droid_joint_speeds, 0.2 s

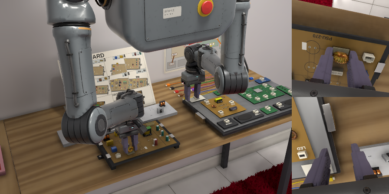R joints -14 -4 19 102 -26 -88 7, 330 -319 93, 0 0 -100, 0 100 0, 39. L joints -22 9 -47 99 37 -73 10, 183 55 38, 1 0 -100, 0 100 0, 28. Torso joints 656. Base. Camera -787 451 840, 79 -38 -49, -45 -89 -2

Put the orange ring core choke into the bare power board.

[0.00, 0.00, 0.00, 0.00, 0.00, 0.00, 0.00, 0.59, 0.00, 0.00, -0.01, 0.00, 0.01, -0.01, 0.00, 0.51, 0.000, 0.000, 0.000, 0.00]
